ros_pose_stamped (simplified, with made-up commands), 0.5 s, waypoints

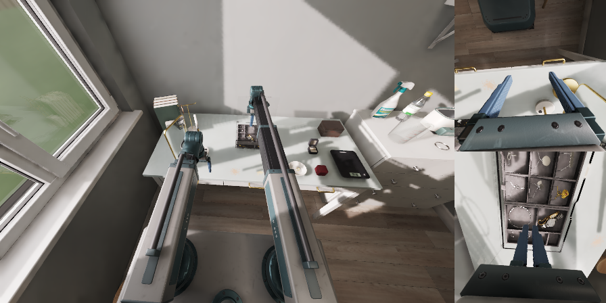R 856 -109 137, 0 0 -100, -100 0 0, 8. L 465 170 138, 0 0 -100, 0 100 0, 80. Camera 38 5 832, 63 4 -78, 6 -100 0
right_pose: {position: {x: 0.8557, y: -0.1087, z: 0.1370}, orientation: {x: 0.707, y: -0.708, z: 0.000, w: 0.002}}
right_gripper: {position: 0.0078}
left_pose: {position: {x: 0.4653, y: 0.1704, z: 0.1376}, orientation: {x: 0.000, y: -1.000, z: 0.000, w: 0.001}}
left_gripper: {position: 0.0800}

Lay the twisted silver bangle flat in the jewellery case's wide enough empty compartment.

right_pose: {position: {x: 0.8225, y: -0.1118, z: 0.1370}, orientation: {x: 0.707, y: -0.708, z: -0.001, w: 0.002}}
right_gripper: {position: 0.0478}
left_pose: {position: {x: 0.4650, y: 0.1703, z: 0.1372}, orientation: {x: 0.000, y: -1.000, z: 0.000, w: 0.001}}
